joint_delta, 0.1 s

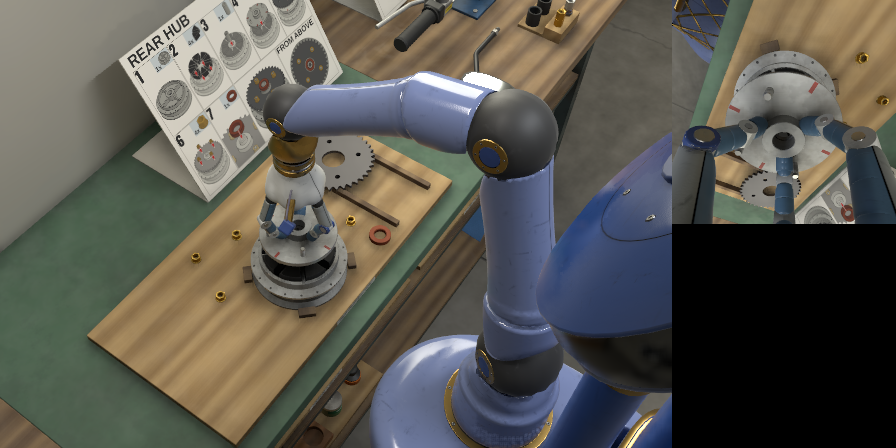R joints 28 13 31 111 -8 59 2, 455 -8 140, 0 0 -100, 100 7 0, 36, tips 0 -27 146, 22 12 146, -22 13 146. Torso joints 467. Camera -63 538 1157, 37 -46 -80, -77 -63 0

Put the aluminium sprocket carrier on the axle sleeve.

R493510497504491492514486t500514494i482490492m517490492
